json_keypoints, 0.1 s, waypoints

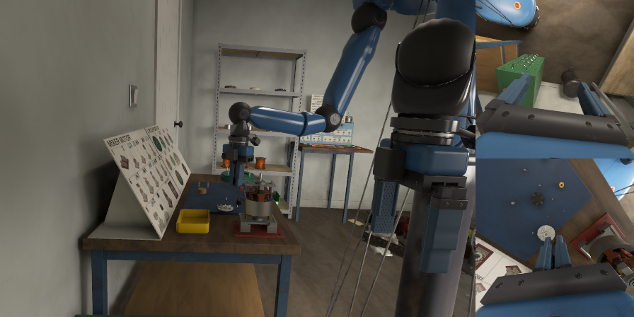R 511 -117 111, 0 0 -100, -80 59 0, 9. L 346 510 201, 0 0 -100, 0 100 0, 94. Base. Camera 589 848 350, -8 -98 -16, -100 7 6
{"right": {"points": [511.0, -116.6, 231.4, 522.3, -125.1, 111.4, 499.0, -107.9, 111.4]}, "left": {"points": [345.7, 510.4, 320.8, 345.7, 567.5, 200.8, 345.7, 453.5, 200.8]}, "base": [0.0, 0.0, 0.000]}

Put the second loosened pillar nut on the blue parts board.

{"right": {"points": [519.3, -161.7, 197.0, 522.2, -171.5, 77.0, 516.0, -152.4, 76.9]}, "left": {"points": [345.3, 510.1, 320.5, 345.3, 567.2, 200.5, 345.2, 453.2, 200.4]}, "base": [0.0, 0.5, 0.001]}
